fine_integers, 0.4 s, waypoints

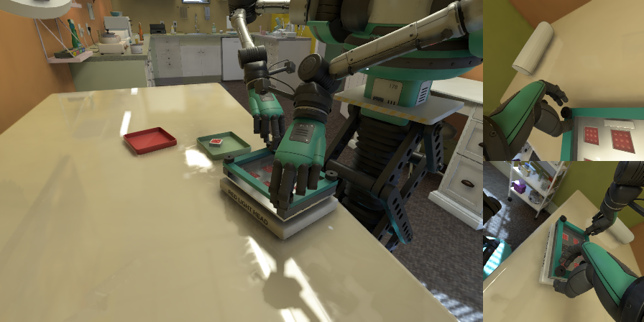R 353 -101 96, 0 1 -100, 28 96 1, 37, tips 15 21 124, 24 73 125, 6 73 125, -10 40 66, -21 39 60. L 483 93 96, 0 0 -100, -87 -50 0, 37, tips 15 -20 124, 23 -73 126, 6 -73 125, -10 -40 66, -22 -39 59. Base. Camera 780 372 380, -51 -72 -47, -82 58 1
35320,-10121,9588,-4499,-31086,-107,3672,1549,2090,12424,2387,7274,12526,617,7251,12525,-973,4002,6583,-2103,3887,5975,48259,9299,9571,-27196,15700,68,3712,1528,-2048,12441,2340,-7267,12551,620,-7253,12515,-1011,-4047,6582,-2155,-3940,5936,0,0,0

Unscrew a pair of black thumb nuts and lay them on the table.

35006,-9295,9664,-5262,-30941,-257,3700,1601,2018,12424,2385,7279,12524,613,7176,12534,-986,4034,6525,-2077,3881,5982,48141,9307,9545,-25625,18212,46,3730,1521,-2059,12441,2347,-7324,12547,615,-7174,12522,-1013,-4064,6569,-2140,-3952,5866,-6,-8,0
